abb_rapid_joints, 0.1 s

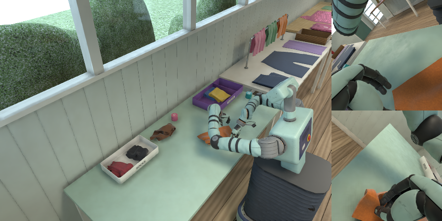R joints 78 39 -65 127 78 -74 49, 370 55 51, 1 5 -100, 26 96 5, 1, tips 17 35 103, 18 50 105, 4 47 104. L joints 80 26 -50 77 125 -92 -26, 507 -52 57, -2 -5 -100, 37 93 -6, 40, tips 13 -13 104, 18 -66 105, 3 -65 105. Torso joints 158. Base. Camera -122 1302 1267, 54 -60 -59, -76 -64 -5
T_ROB_R: MoveAbsJ [77.9,39.2,-65.1,126.8,78.4,-73.9,48.8], vmax, fine, tool0;
T_ROB_R: g_MoveTo 1.3;
T_ROB_R: Set_thumb [17.4,34.8,102.8];
T_ROB_R: Set_index [17.6,50.1,104.7];
T_ROB_R: Set_middle [4.0,47.3,103.8];
T_ROB_L: MoveAbsJ [80.1,26.4,-50.1,77.4,125.4,-92.5,-25.6], vmax, fine, tool0;
T_ROB_L: g_MoveTo 39.8;
T_ROB_L: Set_thumb [12.5,-13.2,104.4];
T_ROB_L: Set_index [17.7,-65.8,105.0];
T_ROB_L: Set_middle [3.4,-65.4,105.1];
Set_torso [158.0];
Set_base [0.0,0.0,0.0];

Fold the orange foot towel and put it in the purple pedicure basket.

T_ROB_R: MoveAbsJ [77.9,39.2,-65.1,126.7,78.4,-73.8,48.7], vmax, fine, tool0;
T_ROB_R: g_MoveTo 0.0;
T_ROB_R: Set_thumb [14.9,46.6,97.8];
T_ROB_R: Set_index [17.2,40.1,100.8];
T_ROB_R: Set_middle [4.0,44.8,102.7];
T_ROB_L: MoveAbsJ [79.1,25.0,-50.8,77.7,123.7,-91.8,-26.6], vmax, fine, tool0;
T_ROB_L: g_MoveTo 39.5;
T_ROB_L: Set_thumb [12.6,-12.7,104.4];
T_ROB_L: Set_index [17.7,-65.9,104.9];
T_ROB_L: Set_middle [3.4,-65.8,105.0];
Set_base [-0.2,0.2,0.0];
